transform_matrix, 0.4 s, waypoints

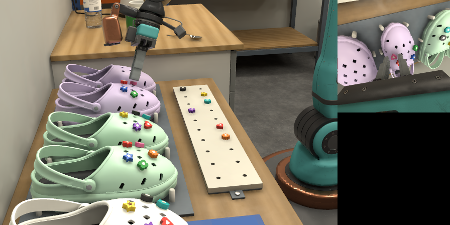R 567 282 95, 19 42 -89, -41 86 32, 23. Camera 264 1239 446, 20 -89 -41, -98 -21 -3
matrix: -0.893 -0.407 0.193 0.567 -0.300 0.857 0.418 0.282 -0.335 0.316 -0.888 0.095; gripper: 0.023

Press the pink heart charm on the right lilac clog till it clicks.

matrix: -0.894 -0.409 0.185 0.567 -0.307 0.858 0.411 0.283 -0.326 0.310 -0.893 0.092; gripper: 0.008
